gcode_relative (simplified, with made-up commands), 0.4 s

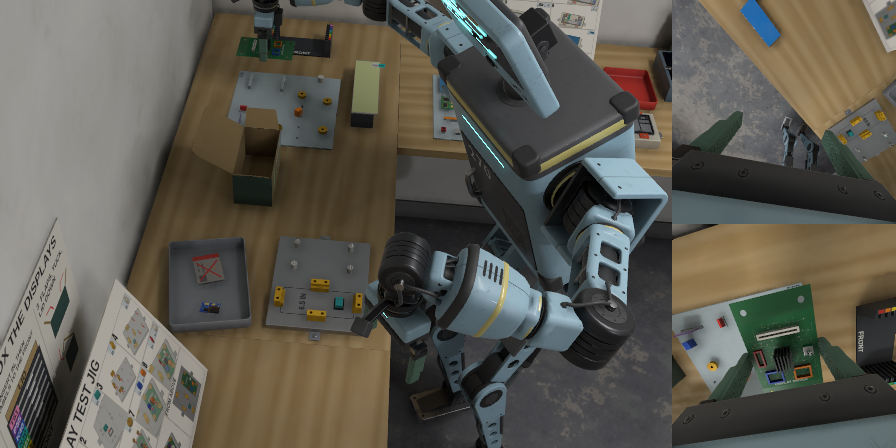R 341 -783 130, 0 0 -100, -44 -90 0, 89. L 512 361 306, 0 0 -100, 17 -98 0, 110. Base. Camera 958 1077 1430, -30 -64 -71, -93 38 5

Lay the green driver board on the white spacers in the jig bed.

T1 G91 G1 X4.8 Y33.4 Z77.2 A0.0 B0.0 C0.0 S79.0
